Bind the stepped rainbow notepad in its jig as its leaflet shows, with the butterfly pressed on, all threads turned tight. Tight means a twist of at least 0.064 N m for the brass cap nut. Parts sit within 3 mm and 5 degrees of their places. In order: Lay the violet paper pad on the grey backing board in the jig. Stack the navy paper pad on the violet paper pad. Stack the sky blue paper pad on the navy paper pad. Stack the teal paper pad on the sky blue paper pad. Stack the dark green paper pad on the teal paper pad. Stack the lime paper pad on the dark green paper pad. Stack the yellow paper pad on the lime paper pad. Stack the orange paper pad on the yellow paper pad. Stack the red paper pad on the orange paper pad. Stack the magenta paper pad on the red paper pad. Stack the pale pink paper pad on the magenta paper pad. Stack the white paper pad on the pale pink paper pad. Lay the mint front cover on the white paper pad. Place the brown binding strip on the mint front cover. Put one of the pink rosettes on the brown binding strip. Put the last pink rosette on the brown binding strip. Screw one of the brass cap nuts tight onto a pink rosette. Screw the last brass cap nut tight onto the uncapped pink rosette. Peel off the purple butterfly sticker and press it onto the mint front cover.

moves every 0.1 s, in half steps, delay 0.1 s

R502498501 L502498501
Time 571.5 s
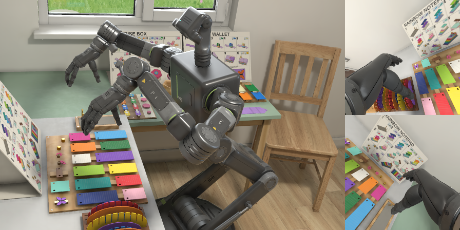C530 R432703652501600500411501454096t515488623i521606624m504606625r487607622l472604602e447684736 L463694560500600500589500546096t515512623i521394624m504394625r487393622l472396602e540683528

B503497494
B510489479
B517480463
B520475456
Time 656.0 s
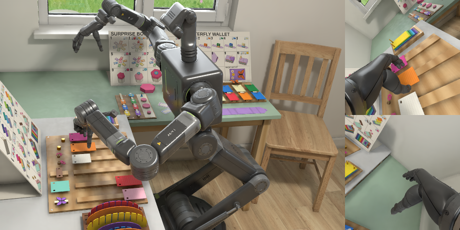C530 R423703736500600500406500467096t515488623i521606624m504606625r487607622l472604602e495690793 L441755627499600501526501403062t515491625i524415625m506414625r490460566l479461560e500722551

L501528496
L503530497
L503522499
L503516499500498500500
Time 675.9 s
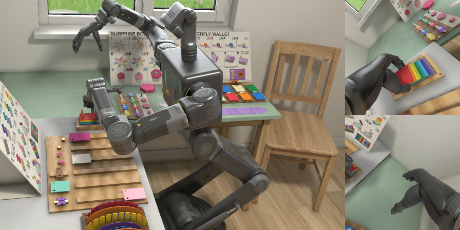C530 R423703736500600500406500467096t515488623i521606624m504606625r487607622l472604602e495690793 L441756678499600501526501403060t515491625i524416626m506416626r490457556l478458551e479722585

Lt500504500i500497500m500496500r500502506l501502505
Lt500501500r500501504l501501504
Lt500499500r500502507l501501506
Lr500501505
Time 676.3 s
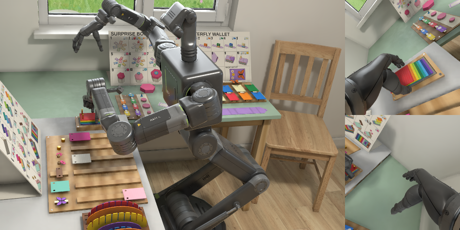C530 R423703736500600500406500467096t515488623i521606624m504606625r487607622l472604602e495690793 L441756678499600501526501403068t515495625i524413626m506412626r490459561l479460556e479722585

Ll500501504
Lr500500502l500500502
Ll500500501
hold
L503492499
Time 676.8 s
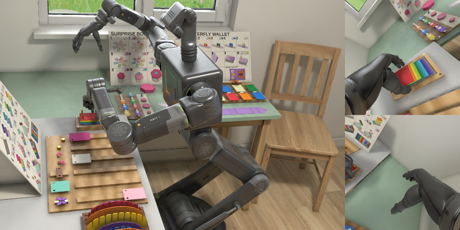C530 R423703736500600500406500467096t515488623i521606624m504606625r487607622l472604602e495690793 L441756678499600501526501403067t515494625i524413626m506412626r490460566l479461560e479722585

L503478499
L501458492
L498444480
L494452456
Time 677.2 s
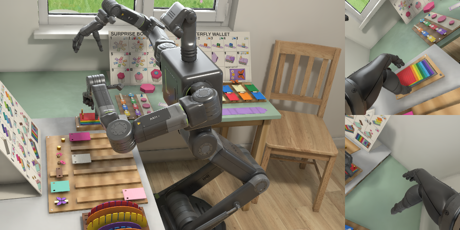C530 R423703736500600500406500467096t515488623i521606624m504606625r487607622l472604602e495690793 L440747675498600501526501403067t515494625i524413626m506412626r490460566l479461560e478718583

L492474427t501491500i499504500m500505499r500500499l500500499
L487502409501500498500t500499500i500501500m500502500r500500501l501500500
L487520409t500493500i500504500m500504499r500500499e531508441
L489530416t500503500i500499500m500499500r500500501l500500501
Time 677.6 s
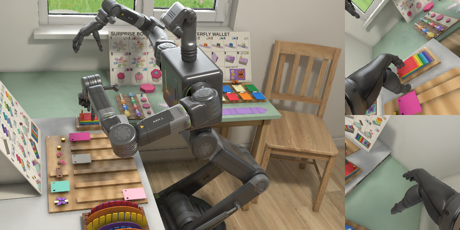C530 R423703735500600500406500467096t515488623i521606624m504606625r487607622l472604602e495690793 L438747659499600501526502403061t515490625i524415626m506415625r490460566l479461559e483718571

L490534425
L493532442
L496524458
L498512476
